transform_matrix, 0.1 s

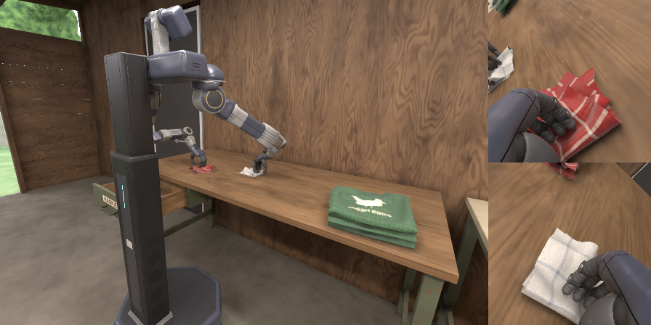R 583 -118 816, 1 1 -100, 1 100 1, 39, tips 15 20 124, 21 74 126, 4 74 125, -13 72 122, -27 73 110. L 425 275 816, 0 -1 -100, 0 100 -1, 48, tips 15 -16 124, 21 -78 125, 4 -79 125, -13 -77 122, -27 -79 109. Base. Camera -538 -863 1243, 76 59 -26, 62 -79 2
right matrix: -1.000 0.009 0.005 0.583 0.009 1.000 0.011 -0.118 -0.005 0.011 -1.000 0.816; gripper: 0.039; thumb: 0.015 0.020 0.124; index: 0.021 0.074 0.126; middle: 0.004 0.074 0.125; ring: -0.013 0.072 0.122; little: -0.027 0.073 0.110
left matrix: -1.000 0.000 0.003 0.425 0.000 1.000 -0.013 0.275 -0.003 -0.013 -1.000 0.816; gripper: 0.048; thumb: 0.015 -0.016 0.124; index: 0.021 -0.078 0.125; middle: 0.004 -0.079 0.125; ring: -0.013 -0.077 0.122; little: -0.027 -0.079 0.109
base: 0.000 0.000 0.000

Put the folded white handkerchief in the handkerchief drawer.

right matrix: -1.000 0.009 0.004 0.583 0.009 1.000 0.007 -0.118 -0.003 0.007 -1.000 0.814; gripper: 0.035; thumb: 0.015 0.022 0.124; index: 0.021 0.072 0.126; middle: 0.004 0.072 0.125; ring: -0.013 0.071 0.122; little: -0.027 0.072 0.109
left matrix: -1.000 0.000 0.001 0.425 0.000 1.000 -0.007 0.274 -0.001 -0.007 -1.000 0.814; gripper: 0.044; thumb: 0.015 -0.018 0.124; index: 0.021 -0.077 0.125; middle: 0.004 -0.077 0.125; ring: -0.013 -0.075 0.122; little: -0.027 -0.076 0.109
